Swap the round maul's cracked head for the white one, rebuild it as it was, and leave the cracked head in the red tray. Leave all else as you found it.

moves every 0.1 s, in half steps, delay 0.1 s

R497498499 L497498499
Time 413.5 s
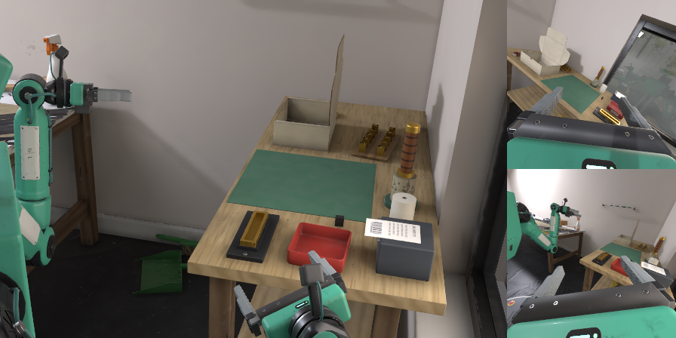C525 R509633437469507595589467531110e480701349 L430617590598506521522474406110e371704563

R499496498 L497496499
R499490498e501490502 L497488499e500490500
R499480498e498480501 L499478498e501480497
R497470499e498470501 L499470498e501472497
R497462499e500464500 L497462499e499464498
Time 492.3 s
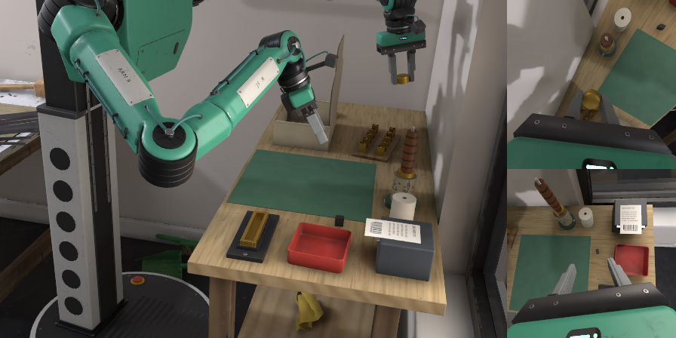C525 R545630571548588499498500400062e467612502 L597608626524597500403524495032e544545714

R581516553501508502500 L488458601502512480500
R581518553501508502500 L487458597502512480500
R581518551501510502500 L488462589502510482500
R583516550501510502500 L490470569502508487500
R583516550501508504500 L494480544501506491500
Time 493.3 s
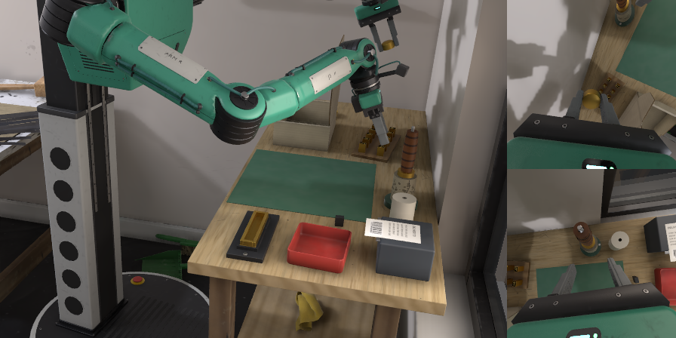C525 R585639596541591493483500401062e493605540 L595597656542591497409542506032e530546741

hold
hold
hold
hold
hold
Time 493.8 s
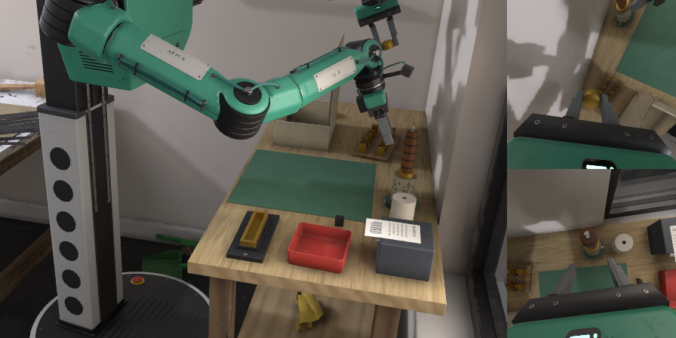C525 R587639597541591493483500401062e494605540 L594597656542591497409542506032e530546741

hold
hold
R495496498 L495498498
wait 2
L497496499
hold
R499498498
R511504494
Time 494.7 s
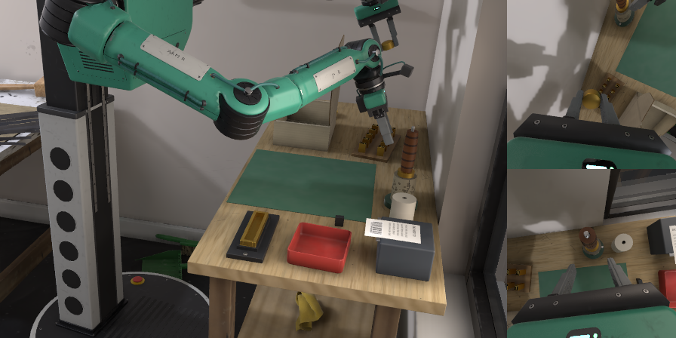C525 R587639597541591493483500401062e494605540 L594597656542591497409542506032e530546741

R523510492
R537518490
R546522486
R546522486
R540520488501500497500
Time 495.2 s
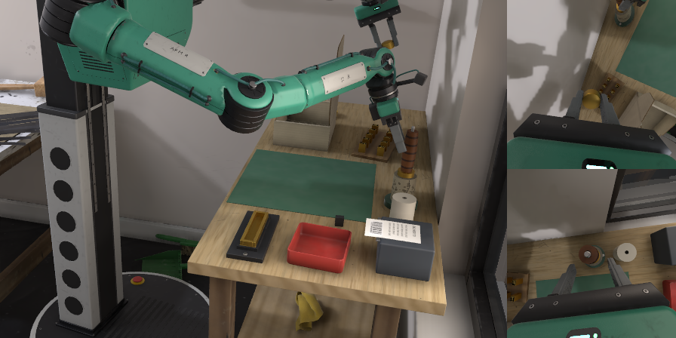C525 R597645594541591492483500401062e496603546 L594597656542591497409542506032e530546741

R529516492
R519510494
R509502497
R501498497
hold
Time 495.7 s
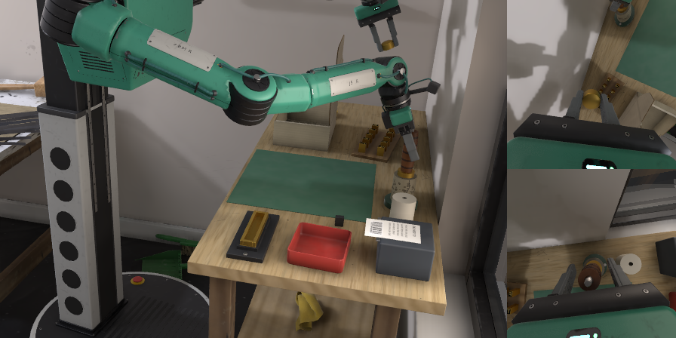C525 R603647593542591493483500401062e498601551 L594597656542591497409542506032e530546741

R497498497500500500460
R497498499500500500460
R496498499500500500460
R496498499500500500467
hold
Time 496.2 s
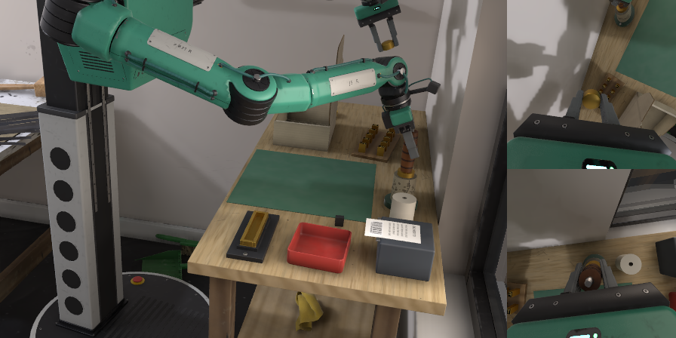C525 R603647593542591493483500401032e498601551 L594597656542591497409542506032e530546741

hold
R497478499
R497458499
R497432499
R496416499
R497406499
R497406499
